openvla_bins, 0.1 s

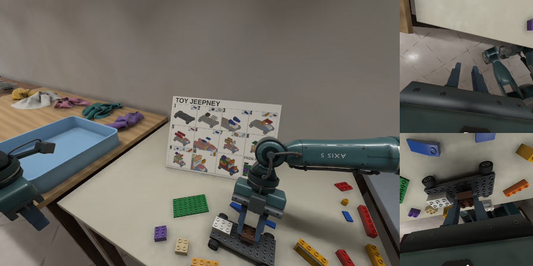R 121 244 399, -18 97 16, 90 23 -36, 30. L -350 185 345, 0 85 53, 89 24 -39, 26. Base. Camera 489, 0 -85 -53

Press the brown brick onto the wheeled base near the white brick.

128 128 128 128 128 128 0 128 128 128 128 128 128 60 128 128 128
